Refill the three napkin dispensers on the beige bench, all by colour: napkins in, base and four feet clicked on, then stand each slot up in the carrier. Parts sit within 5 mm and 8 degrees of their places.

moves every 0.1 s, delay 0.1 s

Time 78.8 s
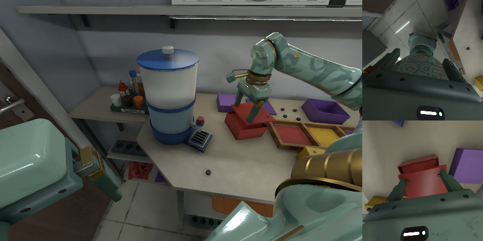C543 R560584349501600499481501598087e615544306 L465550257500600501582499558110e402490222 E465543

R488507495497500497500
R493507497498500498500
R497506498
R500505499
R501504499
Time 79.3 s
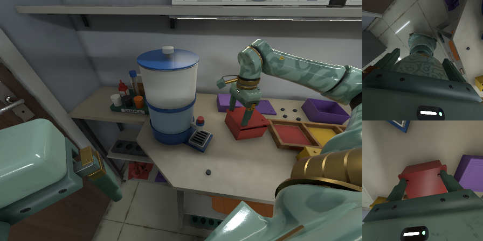C543 R556588347505600494481506598087e612542311 L465550257500600501582499558110e402490221 E465543

R502503499
R502501498
R503500497
R503499498
R503500498500500501500
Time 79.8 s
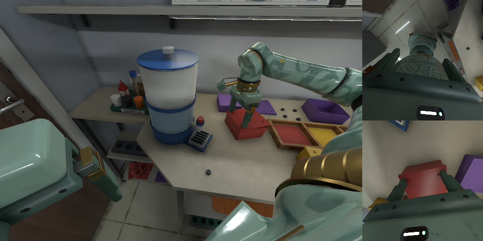C543 R556589346505600495481506598087e613543309 L465550257500600501582499558110e402490221 E465543

R502500499501500502500
R501500499502500502500
R501500499502500502500
R501501499
R501501499501500502500
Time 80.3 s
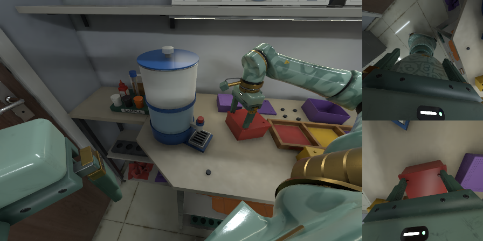C543 R557589346502600497481504598087e615544307 L465550257500600501582499558110e402490222 E465543

R501501499501500502500e502507494
R501501499502500502513
hold
hold
hold
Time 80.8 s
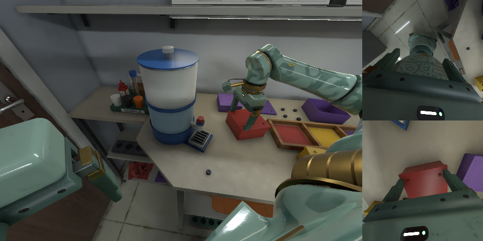C543 R558590346499600499481501598100e616546305 L465550257500600501582499558110e402489221 E465543

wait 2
R500494500
R503488500
R518490504
R532497508501500500460
R527506507501501499460
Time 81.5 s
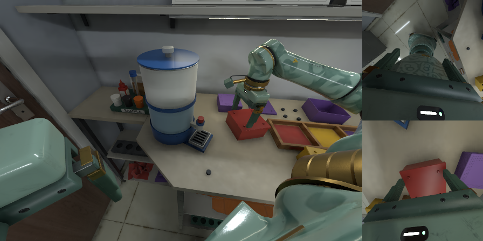C543 R561587346500600499481501598100e617546304 L465550257500600501582499558110e402489221 E465543

R511511503500500499460
R501510500500500499472
R499506499
R500504499
R500505499
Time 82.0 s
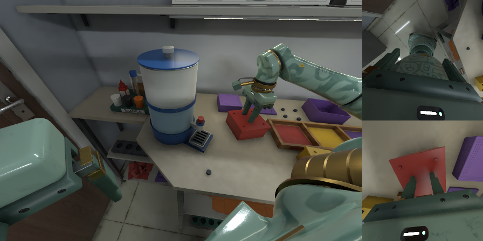C543 R567590348500600500481500598036e619548300 L465550257500600501582499558110e402489221 E465543

R500507499
R500508499
R501509499
R501510499
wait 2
R500511499
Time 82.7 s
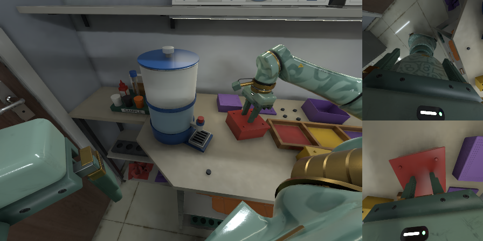C543 R567590349500600500481500598036e619548301 L465550257500600501582499558110e402490222 E465543

R501512499
hold
hold
R500497499
R497484500499501501526
R477482505499505505500
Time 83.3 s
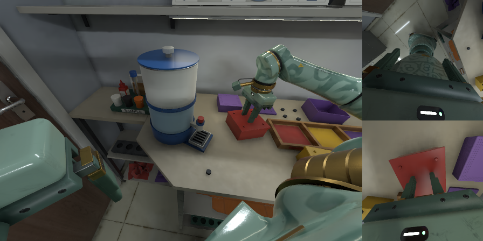C543 R567590348501600500481500598036e619548301 L465550257500600501582499558110e402490222 E465543

R456489509499510510500
R446497516499512513500
R446500521499512515500
R449500527500511516500
R452499532501510517500
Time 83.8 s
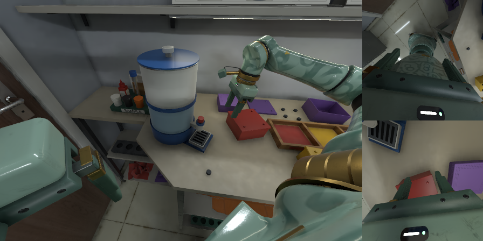C543 R547585354484599499496500600062e612542311 L465550257500600501582499558110e402489221 E465543

R455499537501508517500e480486520 Le500500500
R458499541501506517500
R461497544502504515500
R463498544502503513500
R463497544502501510500
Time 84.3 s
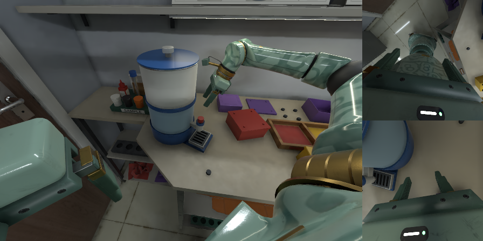C543 R525585374458591503509501600062e600535322 L465550257500600501582499558110e402489221 E465543

R463498543502501507500
R460499540
R458502536e446495522
R455507530501501500500
R453511523501503498500
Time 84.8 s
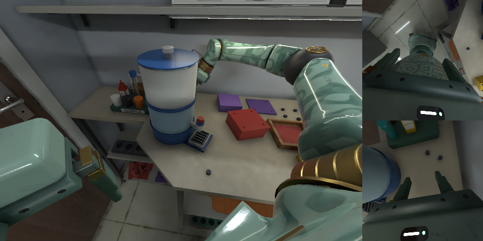C543 R505585395449586504510501599062e577533335 L465550257500600501582499558110e402489221 E465543

R457519515500505498500
R463522509501506499500
R475519504501509500500
R486512502501511501500
R494506500501508501500
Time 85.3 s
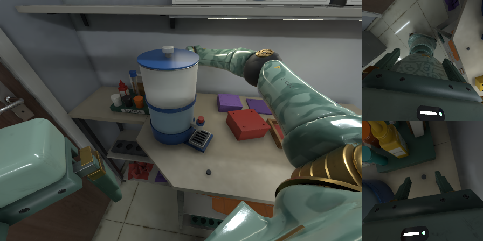C543 R485594402452587509519501598062e555536340 L465550257500600501582499558110e402489221 E465543

hold
R500500500500501500500
R500499500
hold
R500501499500500500466
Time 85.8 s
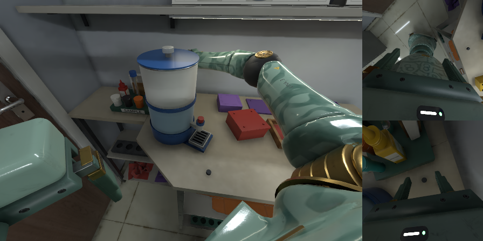C543 R484596402452587513527500596062e555537340 L465550257500600501582499558110e402489221 E465543

R501511499
R501521499
R501521500
R500515500
R500508499
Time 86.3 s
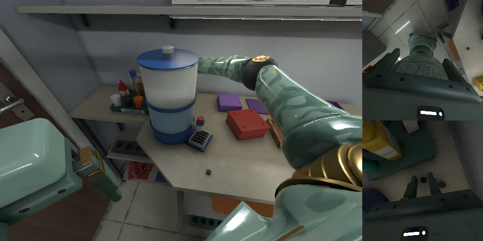C543 R484603402452587513527501596028e555540340 L465550257500600501582499558110e402489221 E465543

R500505499
hold
hold
hold
R501501499
R501499499500500500479
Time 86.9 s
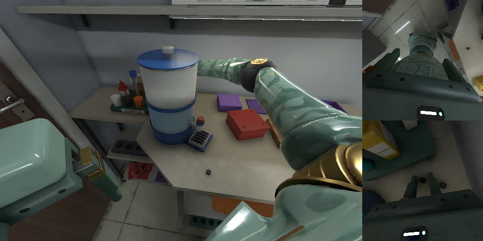C543 R484604403452586514527500596028e555541340 L465550257500600501582499558110e402489222 E465543

R500498499
R500498499
hold
hold
hold
R500492500
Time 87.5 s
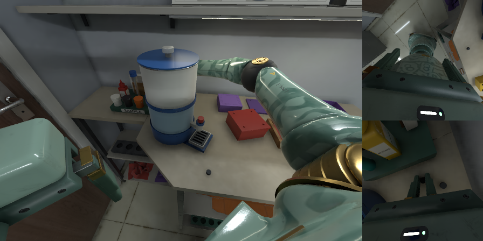C543 R484604402452586514527500596015e555541340 L465550257500600501582499558110e402489221 E465543

R503485499500499500500
R517476497500494503500
R533471495501488506500
R542469491501486508500
R544471487501488508500
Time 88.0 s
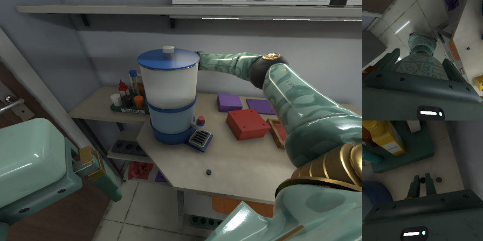C543 R490595402447584510519500598015e563538339 L465550257500600501582499558110e402489221 E465543

R543474483501492508500
R544479479500496507500
R545486475499501503500
R547492474499505498500
R549495476499503495500
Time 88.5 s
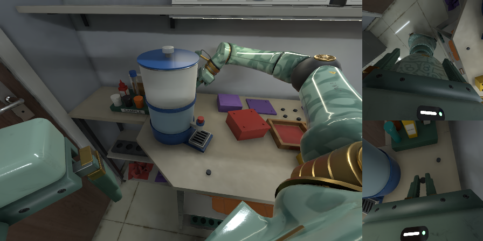C543 R513584393437578506508500600015e588537330 L465550257500600501582499558110e402489221 E465543

R551496479499498494500
R551498479499496495500
R551500477499495495500
R550501475499496496500
R549502474499496496500
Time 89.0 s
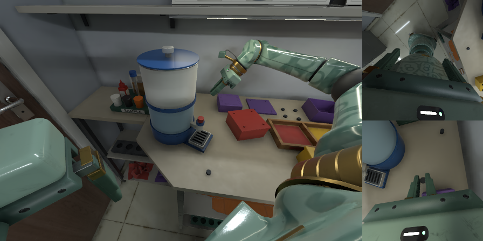C543 R538582381444582504507500600015e606540317 L465550257500600501582499558110e402489221 E465543

R548503473499497496500
R546504472499497497500e521515468
R542505473499498498500e518516469
R538505475499498498500e515514472
R534504477500499497500
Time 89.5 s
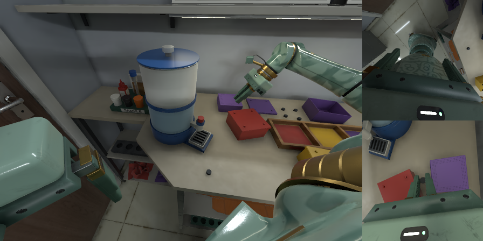C543 R562583368448585501502500600015e619546301 L465549257500600501582499558110e402489221 E465543

R529505480500499498500
R518503488
R507501495
hold
hold
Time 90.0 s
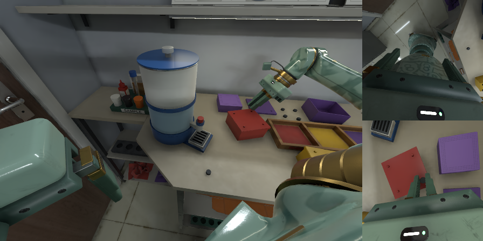C543 R573585360450586500501500600015e623550292 L465550257500600501582499558110e402489221 E465543

R502504498500500499500
R503508497500501499500
R503508498500507500500
R501505500500513500500
R500503501500517500500
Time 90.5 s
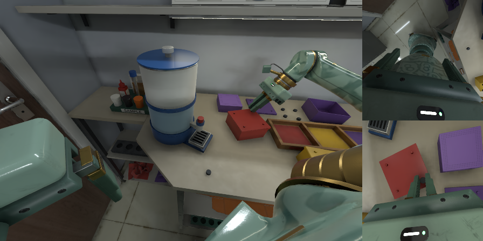C543 R574588359450587502504500600015e623550290 L465550257500600501582499558110e402489221 E465543

R500503501500517500500e502511489
R501503501500517500500
R501504500500516500500
R501506500500510500500
R501508500
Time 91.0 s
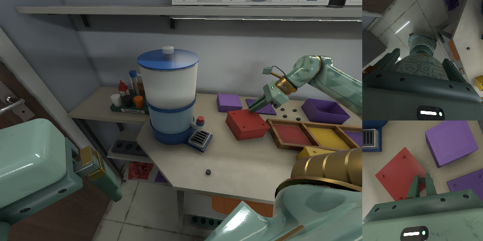C543 R574589360453586517534500594015e625555285 L465550257500600501582499558110e402490222 E465543

R501509500
R501511500
R501513500
R501513500
hold
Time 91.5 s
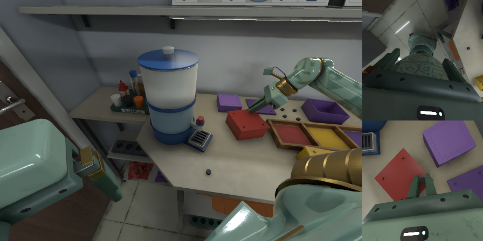C543 R575589361453586520536499593015e625556284 L465550257500600501582499558110e402490222 E465543

hold
R501508500
R501503500
R500502500
R500502500499500499519
hold
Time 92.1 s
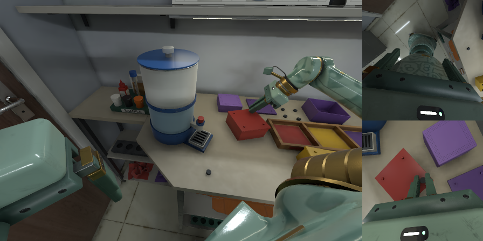C543 R574589360453586518537500593015e625555284 L465550257500600501582499558110e402489221 E465543

R501502500
hold
R501500500
R501491500
R497482501500499500528e498496508
R480483510500493499500e493492524
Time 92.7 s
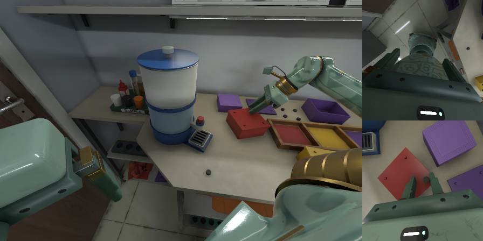C543 R575588360454587518537500593034e625554284 L465550257500600501582499558110e402489221 E465543

R462491520500488498500e486486541
R453498526499488496500
R453501528499492495500
R454503528498497494500
R455504529499502494500
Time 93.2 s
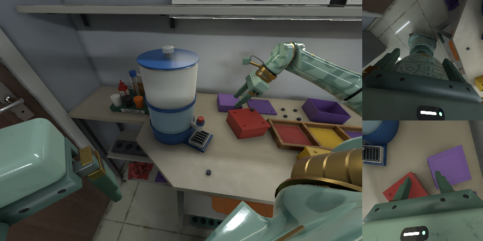C543 R557584370456589510522500598062e617546303 L465550257500600501582499558110e402489221 E465543

R454504530499507495500
R453502530500510498500
R452500529502512502500
R451497529503513506500e470490523
R450495529505513510500e473493519
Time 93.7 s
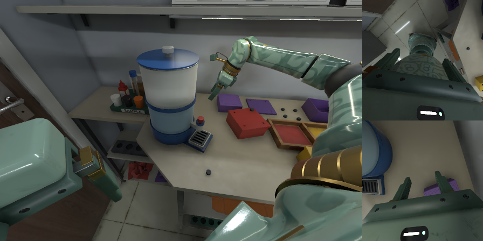C543 R533585385462592513533500594062e600537323 L465550257500600501582499558110e402489221 E465543

R449496529506512512500e473496517
R451502530506511511500
R453506531505510508500
R457515531503510503500
R460521530500510499500
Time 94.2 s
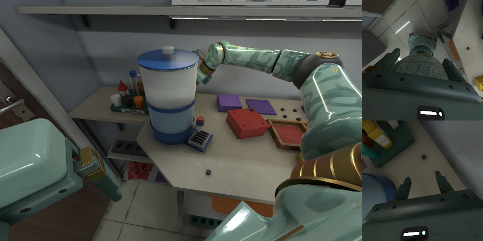C543 R508586401452583528551500586062e583536333 L465550257500600501582499558110e402489222 E465543

R467524526497510496500
R475522522497509495500
R487513513498506496500
R496505505
hold
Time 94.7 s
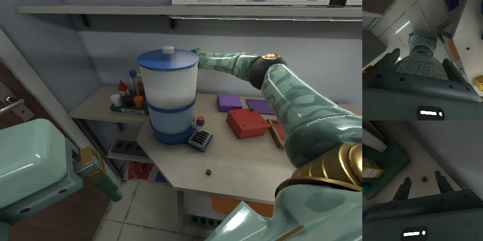C543 R492596412461587531563500578062e559539339 L465550257500600501582499558110e402489221 E465543

hold
hold
R501510499500500500466
R501520499
R501521499
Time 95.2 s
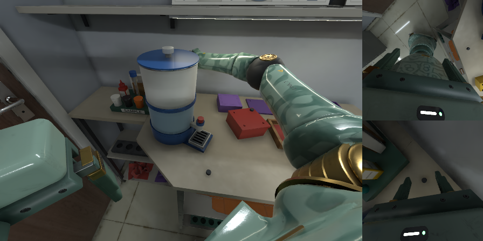C543 R492597413462587532564500577057e558540340 L465550257500600501582499558110e402489221 E465543

R500515500
R500509499
R500505499
hold
R500503500500500500500
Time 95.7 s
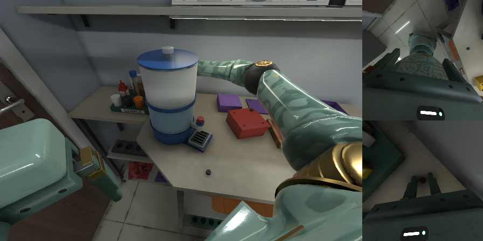C543 R492604413462587532564500577028e558543340 L465550257500600501582499558110e402490222 E465543

hold
hold
R500500500
R500498500500500500479
hold
hold
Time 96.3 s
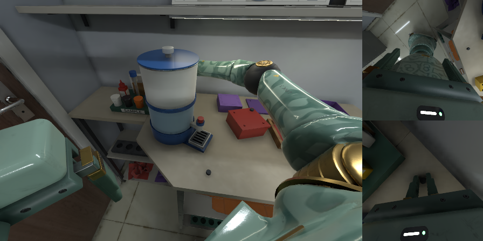C543 R493604413462587532564500577015e558543340 L465550257500600501582499558110e402489221 E465543

hold
hold
hold
R501492499
R503485497
R514476488500497501500
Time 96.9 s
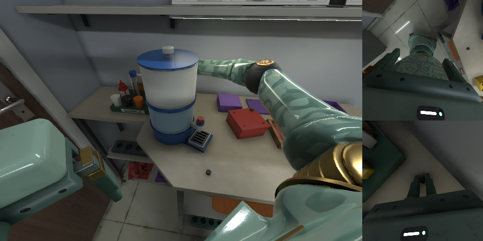C543 R493602413462587532564500577015e558543340 L465550257500600501582499558110e402489221 E465543

R527472477500495501500
R535469471501493502500
R536471469501491502500
R536475467501489502500
R537479466501488502500
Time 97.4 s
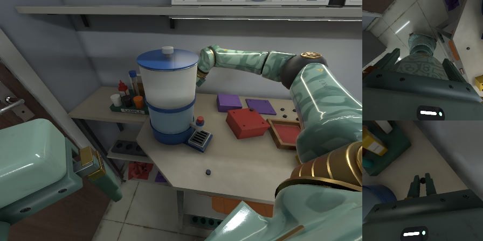C543 R507588401456585529555499584015e579536335 L465550257500600501582499558110e402490222 E465543

R539484465500491501500
R541488465
R542491464
R542493464499500499500
R542495464
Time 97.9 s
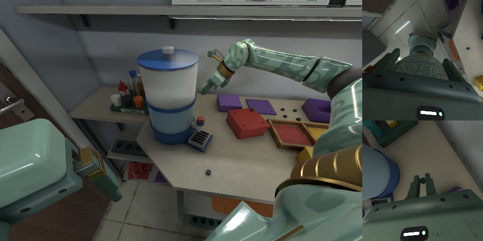C543 R527581383452584526547499588015e603539320 L465550257500600501582499558110e402490221 E465543

R542497464498500499500
R543499464e528520460 Le501500500
R543501464499499499500e525522458
R542503464499498499500e521520458
R542504464499498498500e518517456
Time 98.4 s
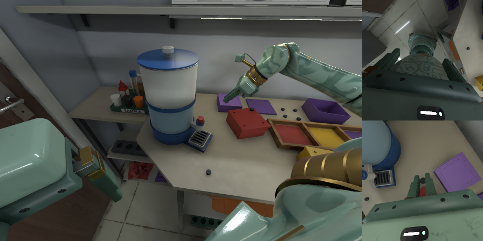C543 R549580364453585525547500589015e619547299 L465550257500600501582499558110e402489221 E465543

R542506464499498498500e515517454
R541507465499498499500
R538507468499497499500
R533507472
R530507474499498499500e503504466
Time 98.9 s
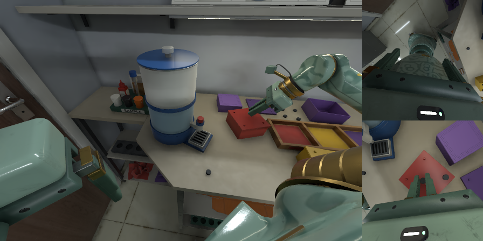C543 R569584347454586523543499590015e627555276 L465550257500600501582499558110e402489221 E465543

R527506477499498499500e501504471
R517504485
hold
hold
hold
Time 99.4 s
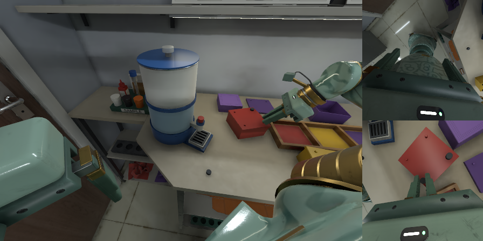C543 R578585340454587521542500591015e628556263 L465549257500600501582499558110e402489221 E465543

R502502505
R503505509500501500500
R503505508500507500500
R501504504500513500500
R501503501500516500500
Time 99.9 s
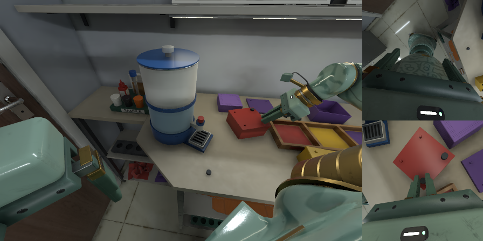C543 R579587342456587523547500588015e628556264 L465549257500600501582499558110e402489221 E465543

R501504500500517500500
R501505500500517500500e498509492
R500507500499516500500e499509493
R500509500499510500500e497507496
R500510500
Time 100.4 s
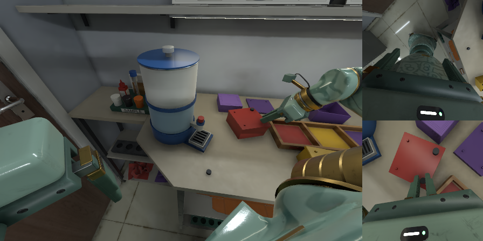C543 R580587343464586536570499571015e628559260 L465549257500600501582499558110e402489222 E465543

R499512499498501500500
R499514499
R499515499
R499514499
hold
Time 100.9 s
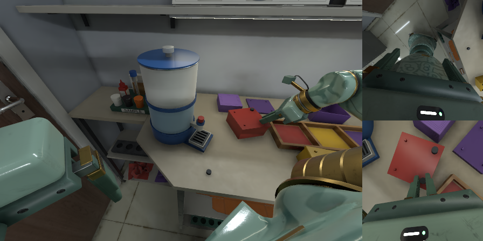C543 R580588343465586537572499570016e627560260 L465549257500600501582499558110e403489222 E465543

hold
R499507499
R499502499
R499501499
R499501499499499500519
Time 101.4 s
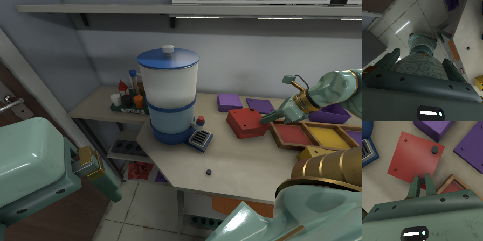C543 R580588343465586536572500570015e627560259 L465549257500600501582499558110e402489221 E465543

hold
R500501500500500500500
hold
R500499500
R500490500
R500481500
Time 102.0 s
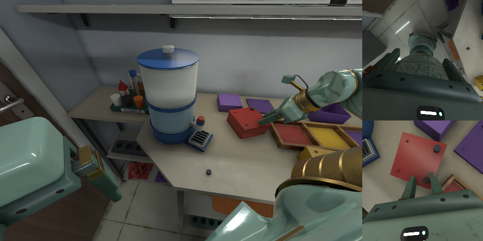C543 R579588343465586536571500570034e627559260 L465549257500600501582499558110e402489221 E465543

R500484499
hold
hold
hold
hold
R500499500500500500466
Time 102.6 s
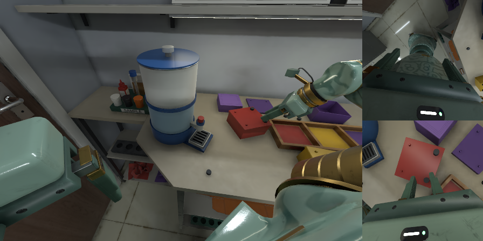C543 R579583343465587536571500570034e628557261 L465549257500600501582499558110e402489221 E465543

hold
hold
hold
R501501500e499504502
R503506502
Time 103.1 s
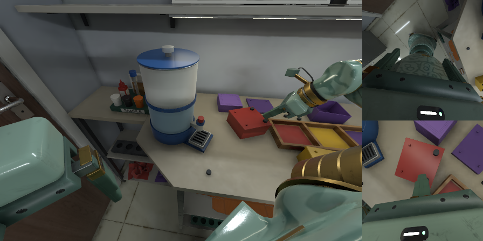C543 R579583343465587536571500570000e628557261 L465549257500600501582499558110e402489221 E465543

R505510504
R504509503
R502504501
R501503499
R501504500
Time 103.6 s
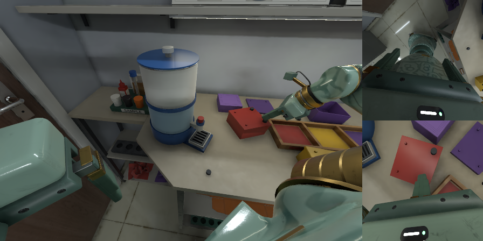C543 R581586344465586536571500570000e628559261 L465550257500600501582499558110e402489221 E465543

R501506500
R501507500
R500508500
R501508500
hold
